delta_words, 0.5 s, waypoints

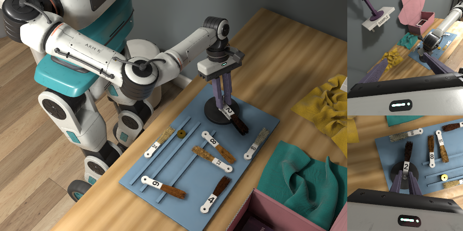R 157 982 816, 16 95 -26, -85 0 -52, 22. L 208 654 1031, 32 60 -74, -95 21 -24, 128. Camera 1041, 0 79 61, 100 0 0

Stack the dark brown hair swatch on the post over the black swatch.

R down 12 tipaway 0 open 12 L right 0
